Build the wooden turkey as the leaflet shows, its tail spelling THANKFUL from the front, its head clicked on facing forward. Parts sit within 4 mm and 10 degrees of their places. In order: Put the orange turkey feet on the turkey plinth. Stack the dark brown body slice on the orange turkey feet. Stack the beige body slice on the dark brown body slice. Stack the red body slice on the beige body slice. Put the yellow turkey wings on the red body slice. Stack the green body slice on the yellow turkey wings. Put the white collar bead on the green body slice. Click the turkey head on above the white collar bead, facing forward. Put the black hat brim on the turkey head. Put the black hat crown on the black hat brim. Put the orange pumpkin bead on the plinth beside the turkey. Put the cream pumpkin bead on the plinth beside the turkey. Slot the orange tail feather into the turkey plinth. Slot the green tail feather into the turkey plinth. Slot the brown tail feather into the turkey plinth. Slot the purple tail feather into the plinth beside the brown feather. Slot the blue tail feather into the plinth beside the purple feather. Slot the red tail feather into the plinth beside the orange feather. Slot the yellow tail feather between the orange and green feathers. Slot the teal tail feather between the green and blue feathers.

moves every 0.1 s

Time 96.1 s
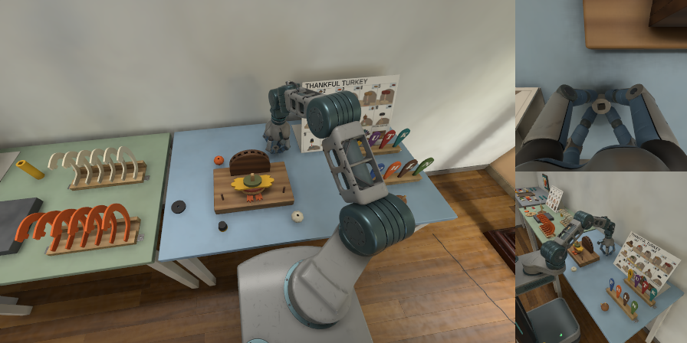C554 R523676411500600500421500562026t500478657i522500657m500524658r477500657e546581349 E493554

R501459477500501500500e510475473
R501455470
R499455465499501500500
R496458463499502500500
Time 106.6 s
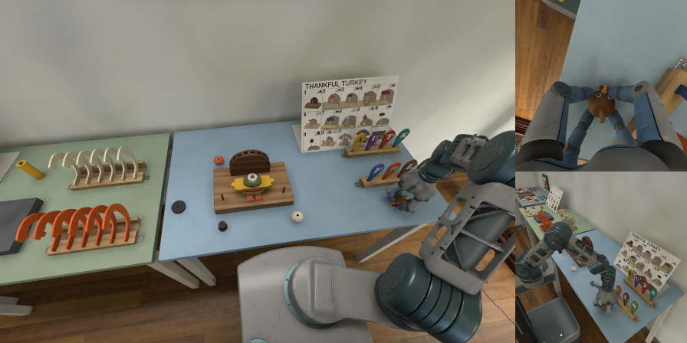C554 R637678344500600499525501597040t500471657i530500657m500530658r471500657e605567299 E493554

R498496500
R495492499500499500500
R485487497500496500500
R473483495500492500500
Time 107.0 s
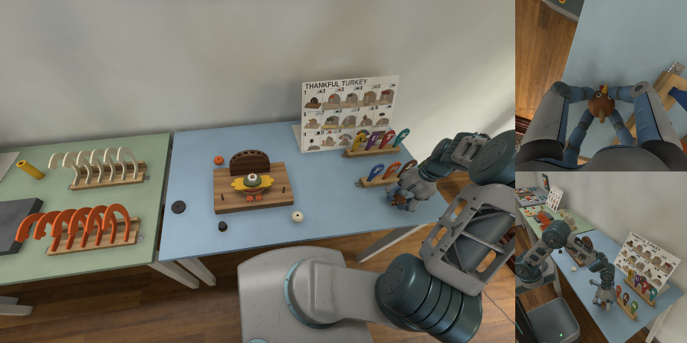C554 R634675343500600500523500597040t500471657i530500657m500530658r471500657e602565297 E493554

R459481494500488500500
R450482493500486500500
R446482494500485500500
R445482496499485500500
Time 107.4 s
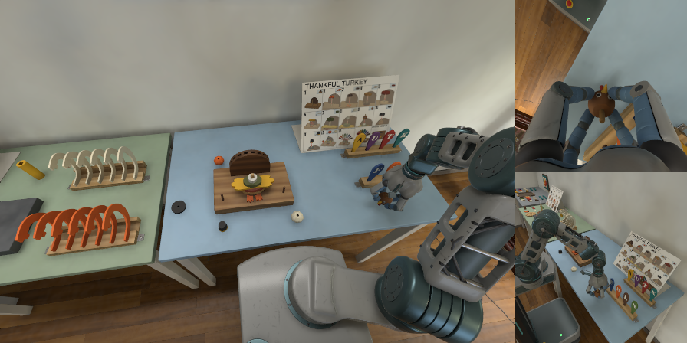C554 R614667341501600500503500600040t500471657i530500657m500530658r471500657e591556290 E493554

R445483499499484501500
R445483501499484501500
R445483503499485501500e482493488
R444483505500485501500e483497490
